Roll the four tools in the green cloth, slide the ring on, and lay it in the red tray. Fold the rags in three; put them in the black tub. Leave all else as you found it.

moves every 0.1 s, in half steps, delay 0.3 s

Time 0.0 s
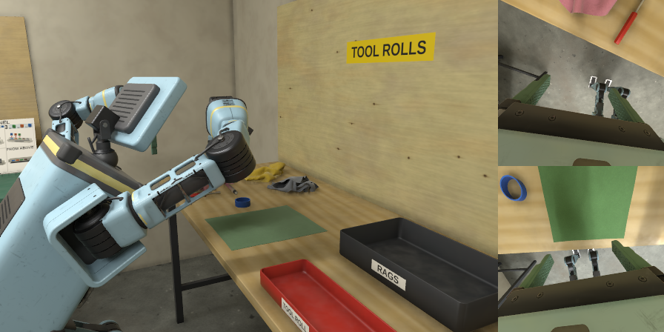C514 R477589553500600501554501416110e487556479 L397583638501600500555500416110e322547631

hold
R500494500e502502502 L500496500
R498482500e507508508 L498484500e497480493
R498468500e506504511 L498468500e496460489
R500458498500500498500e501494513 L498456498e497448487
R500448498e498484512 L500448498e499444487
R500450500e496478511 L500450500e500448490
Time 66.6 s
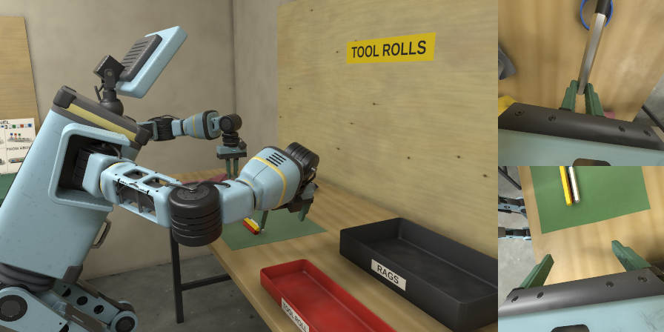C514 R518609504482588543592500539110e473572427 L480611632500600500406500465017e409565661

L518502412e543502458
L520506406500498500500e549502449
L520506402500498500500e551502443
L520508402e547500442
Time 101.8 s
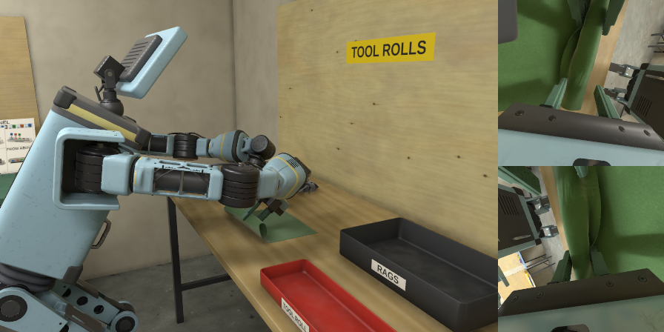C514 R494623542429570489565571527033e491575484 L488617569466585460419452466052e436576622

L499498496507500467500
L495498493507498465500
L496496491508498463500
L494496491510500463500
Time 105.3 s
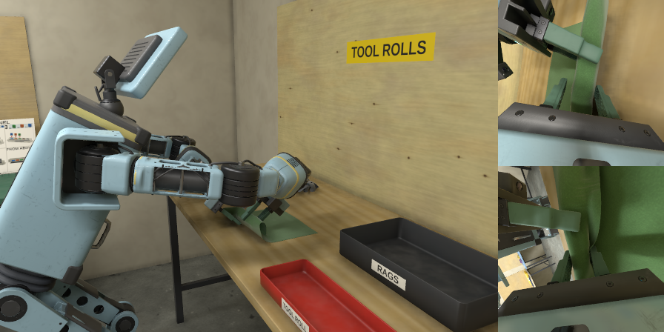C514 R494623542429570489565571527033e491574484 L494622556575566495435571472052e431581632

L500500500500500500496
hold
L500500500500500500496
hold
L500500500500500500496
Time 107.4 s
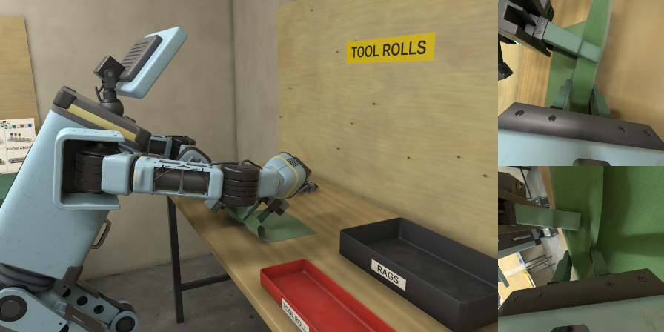C514 R494623542429570489566571527033e491574484 L494622556575566495435571473034e431581633

hold
L500500500
hold
hold
R500498500 L502500500498498500506
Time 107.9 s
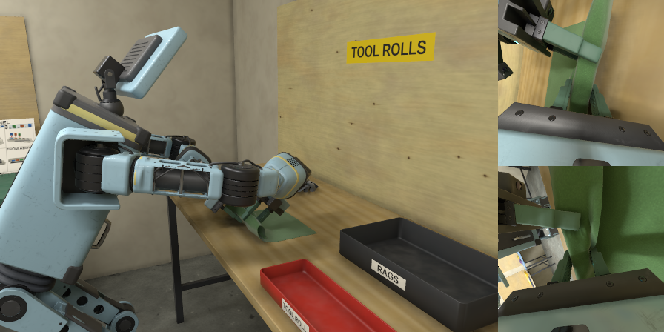C514 R494623541429570489566571527033e491574484 L494622556575566495435571473034e430581633

R500498500500500502515
R502498500 L500502500500500500500
R504496501502500500510 L500502500500500500506
R508490500503500496500 L500498498499500504500
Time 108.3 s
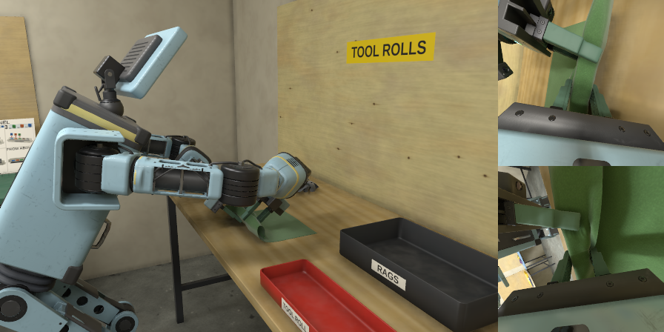C514 R494622541429570489565571527034e491574484 L494622556575566495435571472033e430581633

R511486496503500495500 L500494498496500507500
R516482493506502491500 L498492498496500509500
R520478490511504488504 L498494500496500511500
R519478490511504486500 L498494500493500515500
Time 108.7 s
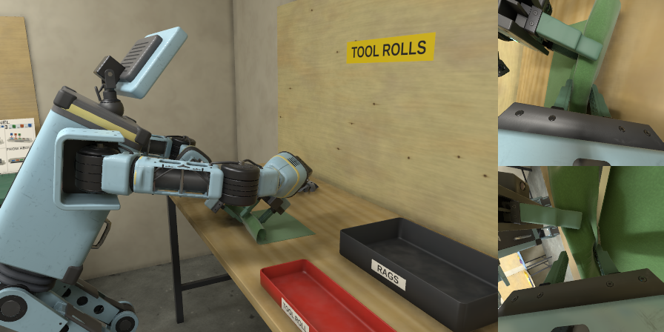C514 R495621541430571490566570528050e491573483 L494622556574568495434570472031e431581632

R514480493511504486500 L500494500490500516500
R509484496511502484500 L498494500490498520500
R507488495512502482500 L498496500489498522500
R503490495515500479500e497482456 L498496500489498524500e502490502
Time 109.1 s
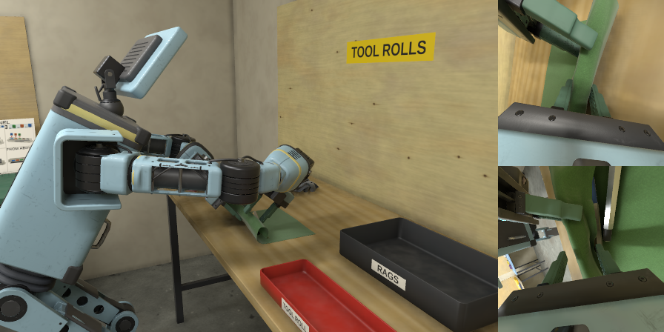C514 R499617540436577497573561531054e491570476 L494621556567574491428561469031e431580633

R501490494515500477500e496480452 L498498500488500526500
R497490493514500474500 L498496500488500528500
R497492493514500472500 L496498499488500530500
R497490493514500470500 L496496499486498530500
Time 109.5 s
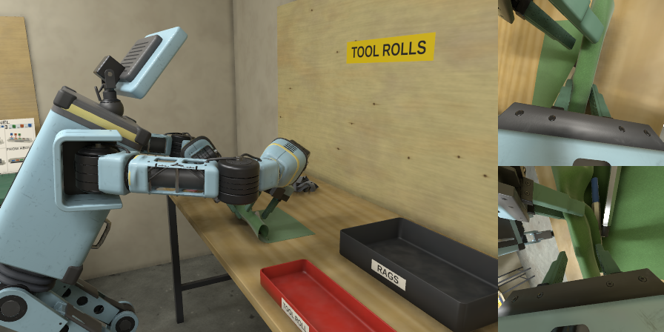C514 R500614538449586505581547536054e491566467 L493620556553583486419545463031e431578633

R495490493514500470500 L496496497486500530500
R495492493514500470500 L496498497488502530500
R497494493514502470503 L496498499488502530500
R497496493514502472500 L496498499486502528506
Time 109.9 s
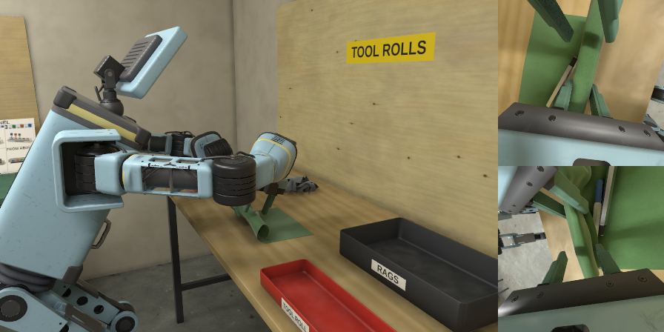C514 R500612537468594514589524539054e488564456 L493619556534591477411522459031e432578631

R497498495512502472500 L494498499488502528500
R496500497512502472500e485492464 L495498497488504528500
R496500499512502470500 L496500497488504528500
R494502501513502468500 L496502499488502530506
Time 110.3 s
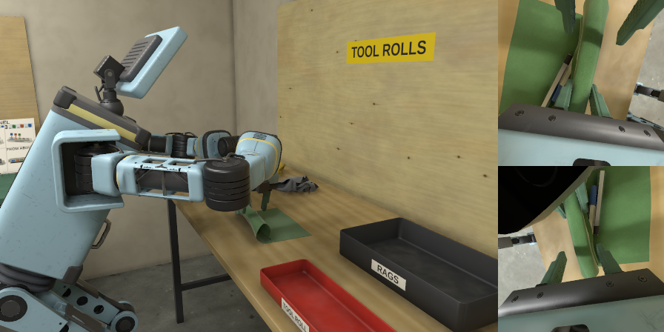C514 R499611536490596524592500540057e485564447 L492619555512594468408498460031e433579628

R493504503513502466500 L494502499485500534500
R493506503513502466500 L494500499485500534500
R491506504512502464500 L495502497487500534500
R491506506511500466500 L496502497487500532500
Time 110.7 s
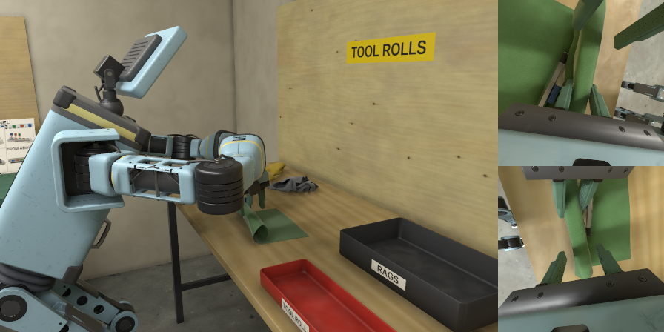C514 R498612536513594533589475537057e482564440 L491619555490591459411474463030e435581622

R492506507511500468500 L496502499487498532500
R492506507510500469500 L496502499488498528500
R492508509510500473500 L496502499491500525500
R494508507508500479500 L498502500492500519500
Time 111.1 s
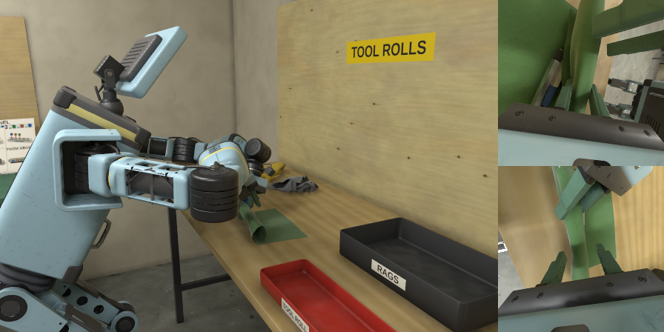C514 R496613537537584540580449533057e480567437 L490619554469581450421449467030e437581613

R494508507505500485500 L500502498495498515500
R496510509504500491500e504508509 L500504500496498509500
R498510510504500493500 L498504500497500505500
R502510509 L500504500499500504500
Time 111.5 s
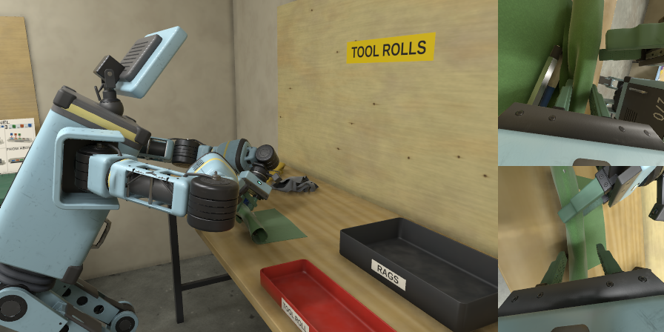C514 R495615538552572546568433529057e480571437 L489620554456569443432433471030e439581605

R501508506500500498500 L500504500499500504500
R501506504
hold
hold
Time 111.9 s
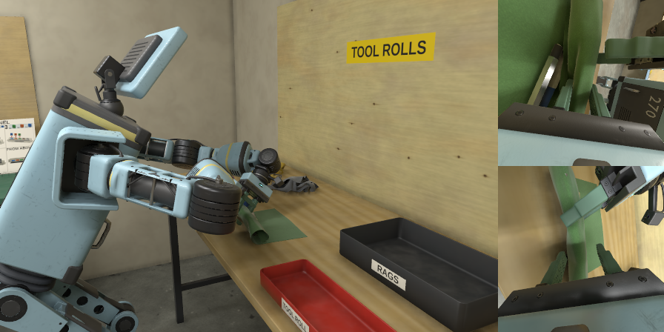C514 R495617540555570547566430528057e481573439 L489620554453567442434430472030e440580602

hold
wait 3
R497494493
R495488485500498502500 L500498500
R493482476501498504500
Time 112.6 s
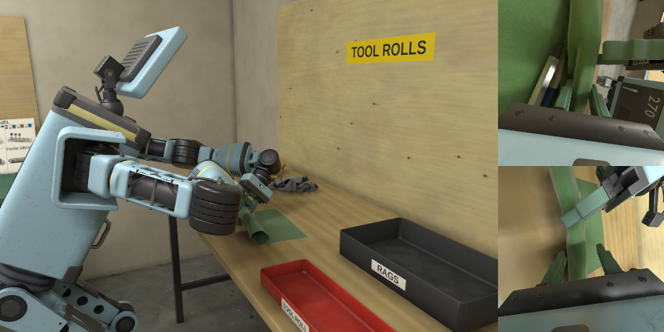C514 R495617541555569547565430528057e481573439 L489621554453567442435430472030e440580602

R492480470501498506500 L500498500500500498500
R495480466499498506500 L500498500
R498486479499498504500 L500498500500500498500
hold
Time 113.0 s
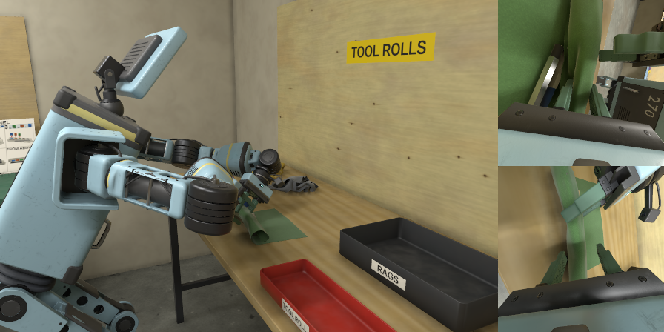C514 R493614536552571548567431529057e478570434 L489620554453567442434430472030e439580603

R500500500
hold
hold
R503498496499500504500 L500498498500500498500
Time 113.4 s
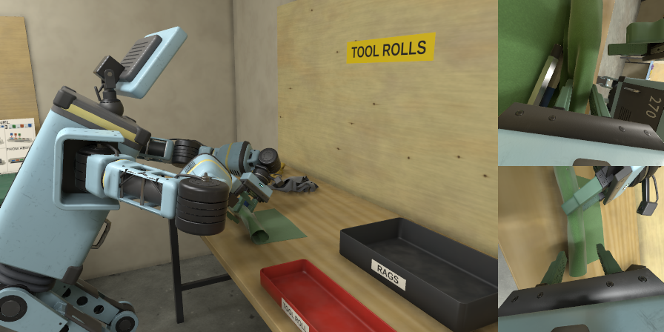C514 R493612533550572548568433529057e475569430 L489620554454568443434431471030e439581604

R504498493498498508497 L500498498501502494500
R507496487498498510500 L502498498504502493500
R511494484498498512500 L502496498504500491500e497496524
R514492480497498514500 L500494500505500485500
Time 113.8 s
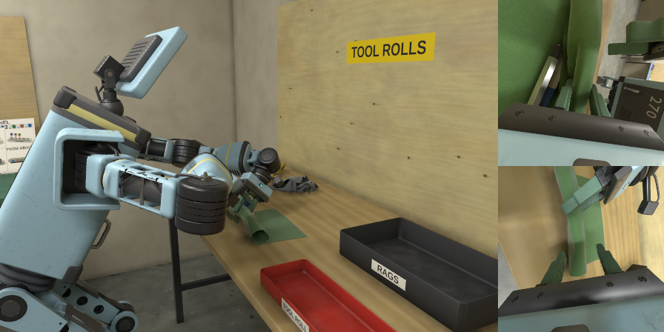C514 R494612532547574548570436530054e475568429 L489620554455569444432433471030e439581604

R517490477497498514500 L500496502508500481500
R517492475497498514500 L502496500509500477500
R517494475495498515497 L504496501510502473500
R517496477495498515500 L504496501513502468500
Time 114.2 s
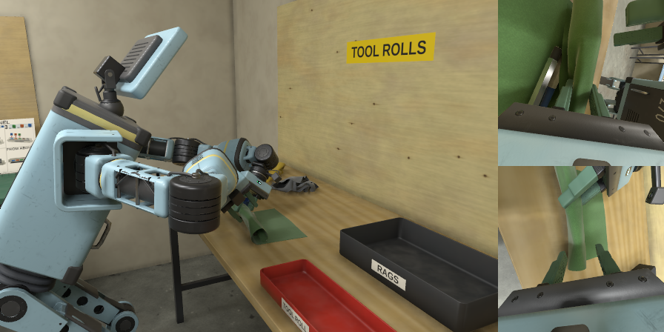C514 R497610527539579547576444533054e472565425 L489619554464577448424443468030e438581611

R514498480495500513500 L504496503515500466500
R514500482495500513500 L504494503513500466500
R513502484495500513500 L506494501513500466500
R515502485495500515500 L506496501513498466500
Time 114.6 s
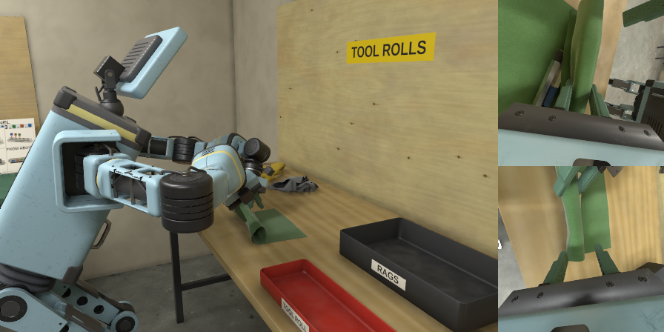C514 R500609523530584545581452535051e469564422 L490619554481587455414463465030e436580620

R517502485495500515497 L504496501513498468500e492482529
R517502485495500515500 L502500502512498472500
R515502485492500517500 L502500500512498472500
R515502487492500517500 L502502500512498472500
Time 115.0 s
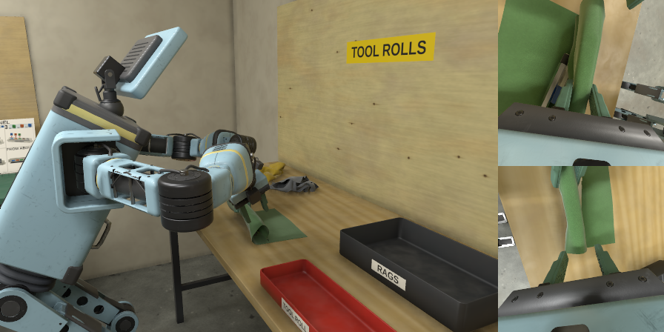C514 R503609520520588542585463537048e470563423 L491618554504593464408489461030e434578627

R517502489493500515500e510490510 L502500502514498470500
R517502489493500515500 L502500502514498470500
R515500489495500515497 L502500500512500470500
R510500490495500513500 L502498498512500470500
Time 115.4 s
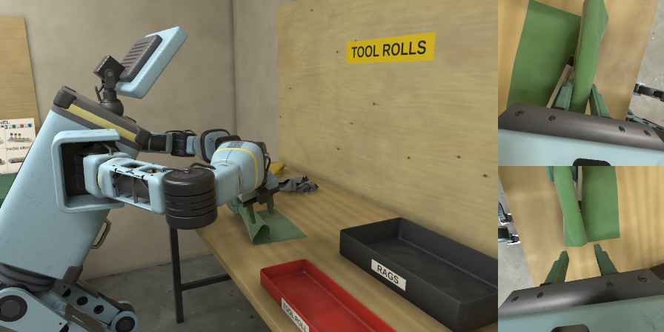C514 R506610517509592538589475538048e472562425 L492618555525593474409513460030e433576631

R508500493494500511500 L500498500512500472500
R505500495494500511500 L500498500512502474500
R503500496496500509500 L502498500511502478500
L502500500508502479500
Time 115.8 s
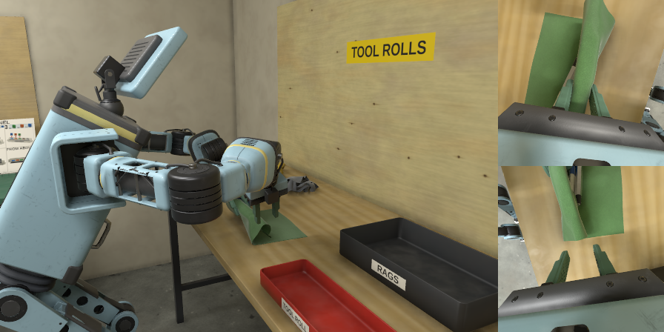C514 R509610515500594534591486539045e474561427 L492618555545587483415537462030e432575633

R500500500500500502500 L500500500508502483500
L500500500504500491500
L500498500
hold
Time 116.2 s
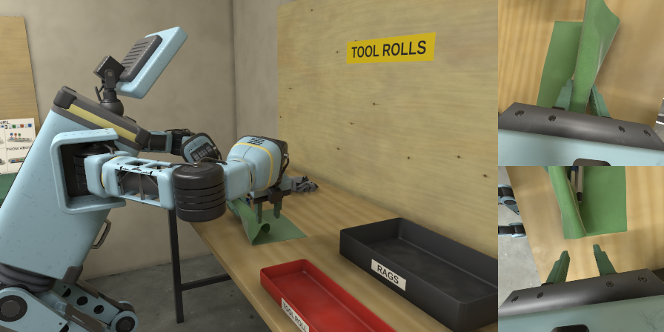C514 R509610514495595532591491539045e475561429 L492618555559580488422553467030e432576633

hold
hold
hold
hold
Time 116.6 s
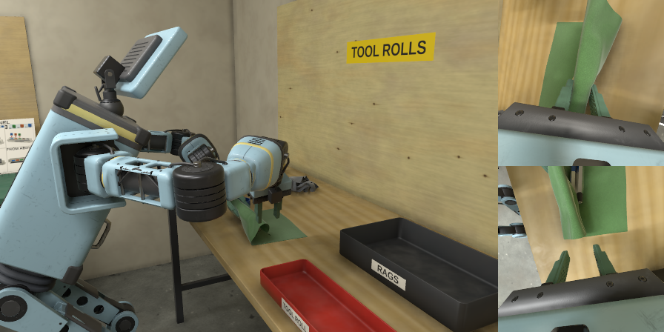C514 R509610514495595532592491539045e475561429 L492618555559580488422553467030e432576633

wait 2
L498502500500500502500
L495504497499502504500
L491506496497502505500
L487508495497502505500
L485512495496502507500
L485512493496504509500
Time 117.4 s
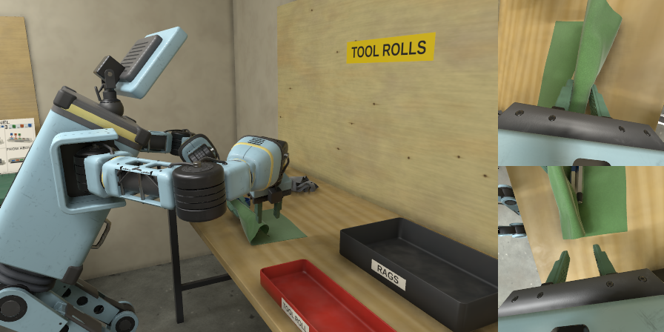C514 R509610514495595532592491539045e475561429 L491619555557581487420550467030e431576633

L487512493496504509500e500498502
L487512495496502509500
L487512495496502509500
R500500500 L489512496496504509500
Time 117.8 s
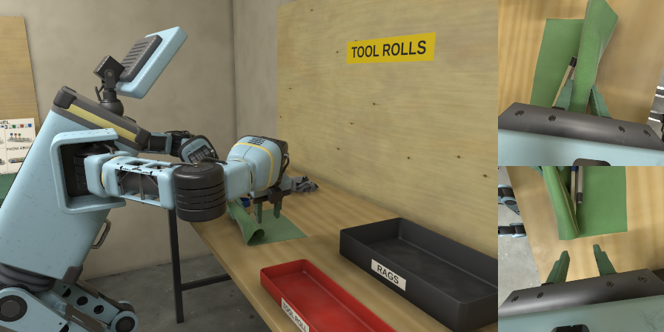C514 R509610514495595532592491539045e475561429 L488621553552584484417545467030e431577634

L488514498496504511500
L488514498496502511500
L491514496496502511500
L491512496496504511500
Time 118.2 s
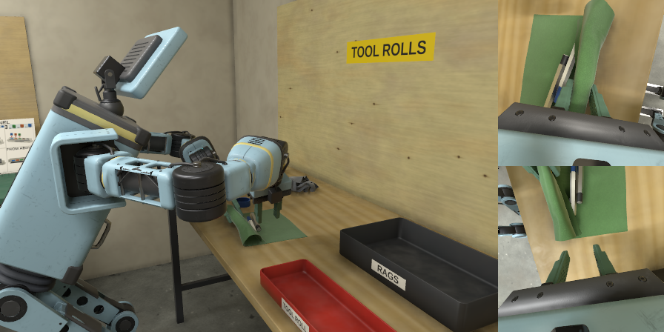C514 R509610514495595532592491539045e475561429 L486624552546587480413538468030e431578634

L493508496496504511500
L494506499496502509500
hold
hold
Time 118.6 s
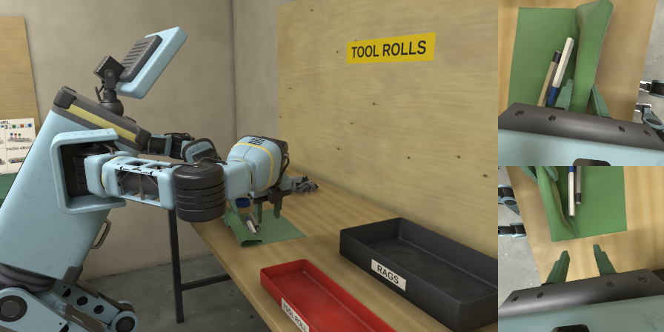C514 R509610514495595532592491539045e475561429 L484627552537590477410529469030e430580634

hold
L500500500500500500516
hold
hold
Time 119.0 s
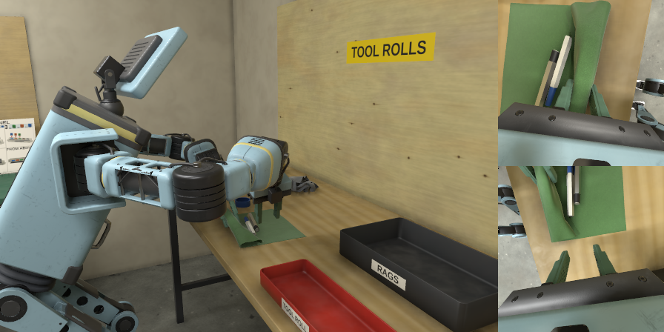C514 R509610514495595532592491539045e475561429 L483627552534591475409526469030e430580634

hold
hold
hold
L500496500
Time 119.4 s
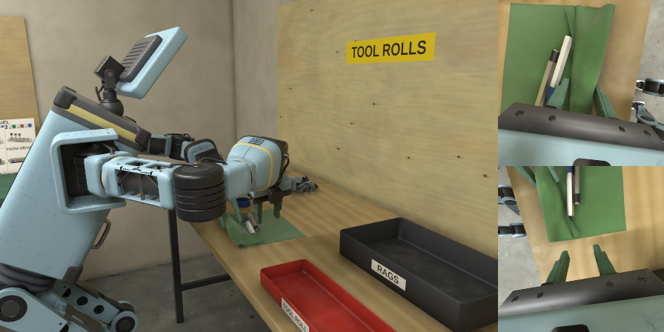C514 R509610514495595532592491539045e475561429 L483627552534591475409526469046e430580634

L498490502500500502503
L495484503
L493478505500500502500
L492474507499500504500
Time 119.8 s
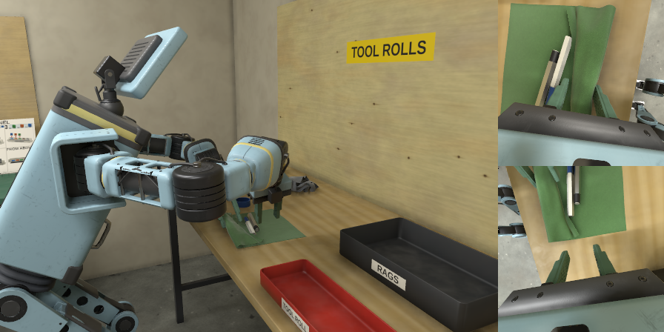C514 R509610514495595532592491539045e475561429 L483626552534591475408525469049e430580634

L492472509499500504500
L490476508499500506500
L490478510499500506500
L488480518499500506500
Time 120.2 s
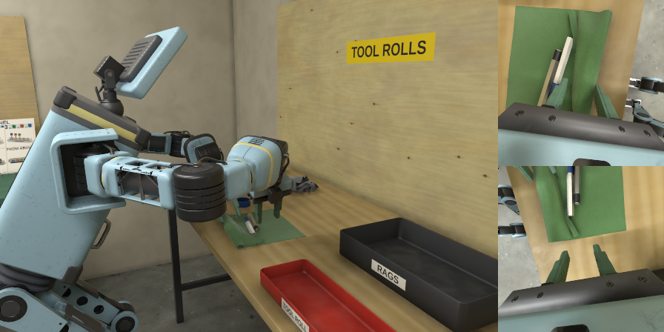C514 R509610514495595532592491539045e475561429 L481621553532591475408523469049e430577636

L488482526499500506497
L486484536500498508500
L483486543500496510500
L482484549500496510500e479482532
